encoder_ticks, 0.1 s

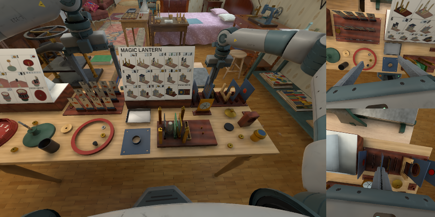R joints 101 41 -109 75 -78 80 34, 716 -351 149, 0 1 -100, -4 -100 -1, 2. L joints 105 41 -85 103 -76 102 -106, 584 218 309, 0 0 -100, 18 -98 0, 128. Torso joints 695. Base. Camera 134 -7 608, 64 -5 -76, -8 -100 0
3200,2515,803,2898,1155,2963,2433,2,3241,2518,1082,3216,1185,3204,837,128,695,0,0,2048

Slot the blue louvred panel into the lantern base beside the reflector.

3269,2512,804,2905,1190,3022,2438,0,3241,2519,1082,3216,1186,3204,837,128,694,0,0,2048
